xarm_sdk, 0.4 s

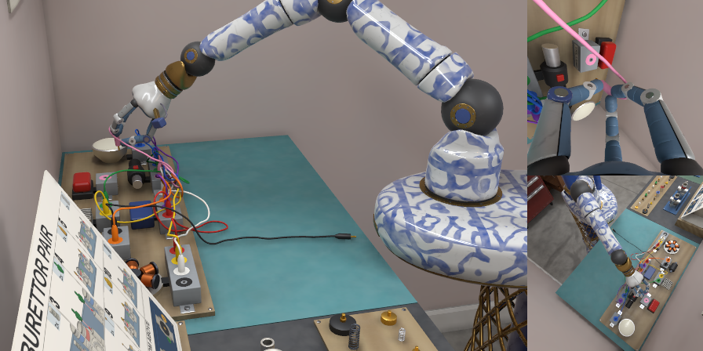R 792 -163 977, 75 3 -66, 66 -7 75, 14, tips 0 -28 147, 7 -2 142, -9 -2 142. Base. Camera 407 1186 1476, 4 -91 -41, -100 -4 1
arm.set_servo_cartesian([792.0, -163.2, 976.6, 131.6, -4.5, 88.7])
arm.set_gripper_position(86)
arm.move_thumb(0.0, -28.4, 146.6)
arm.move_index(7.4, -2.3, 141.5)
arm.move_middle(-9.2, -1.9, 142.1)
base.move(0.0, 0.0, 0.0)

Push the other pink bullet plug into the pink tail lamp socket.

arm.set_servo_cartesian([825.5, -160.2, 924.6, 127.6, -2.5, 89.1])
arm.set_gripper_position(81)
arm.move_thumb(0.0, -28.5, 146.7)
arm.move_index(-7.9, -3.8, 131.9)
arm.move_middle(7.4, -3.5, 132.3)
